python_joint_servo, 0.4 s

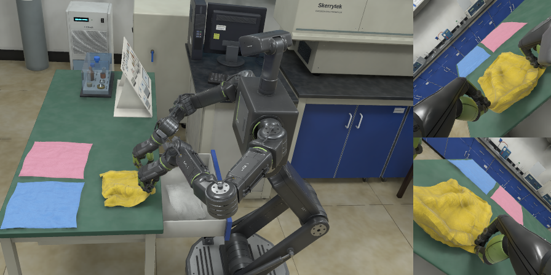R joints 53 25 -69 110 25 -90 67, 474 -39 825, -1 0 -100, 100 7 -1, 0, tips 16 33 124, 23 45 124, 7 46 125, -10 43 56, -22 42 51. L joints 79 52 -90 126 44 -73 74, 451 155 885, 1 -1 -100, -99 12 -1, 0, tips 14 -42 124, 26 -46 124, 7 -47 126, -10 -43 56, -22 -42 51. Torso joints 382. Base. Camera 479 1369 1918, -15 -82 -55, -99 12 9
right.servo_j([0.917, 0.432, -1.207, 1.915, 0.429, -1.563, 1.169])
right.gripper.move(0.000)
right.move_thumb(0.016, 0.033, 0.124)
right.move_index(0.023, 0.045, 0.124)
right.move_middle(0.007, 0.046, 0.125)
right.move_ring(-0.010, 0.043, 0.056)
right.move_little(-0.022, 0.042, 0.051)
left.servo_j([1.385, 0.914, -1.578, 2.198, 0.764, -1.279, 1.285])
left.gripper.move(0.000)
left.move_thumb(0.014, -0.042, 0.124)
left.move_index(0.026, -0.046, 0.124)
left.move_middle(0.007, -0.047, 0.126)
left.move_ring(-0.010, -0.043, 0.056)
left.move_little(-0.022, -0.042, 0.051)
torso.move(0.382)
base.move(0.000, 0.000, 0.000)

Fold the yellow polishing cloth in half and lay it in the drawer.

right.servo_j([0.943, 0.448, -1.184, 1.947, 0.477, -1.578, 1.127])
right.move_thumb(0.018, 0.054, 0.116)
right.move_index(0.020, 0.037, 0.120)
right.move_middle(0.004, 0.037, 0.119)
right.move_ring(-0.010, 0.043, 0.055)
right.move_little(-0.021, 0.041, 0.051)
left.move_thumb(0.019, -0.070, 0.110)
left.move_index(0.018, -0.033, 0.118)
left.move_middle(0.004, -0.033, 0.117)
